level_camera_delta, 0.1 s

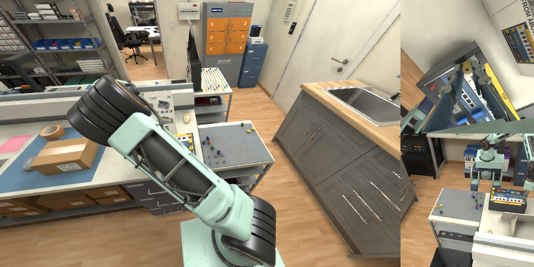R -293 540 479, 0 100 0, 15 0 99, 18. Base. Camera 677, 0 72 69, 100 0 0

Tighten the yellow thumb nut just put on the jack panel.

R501500499500556500482 B500500500
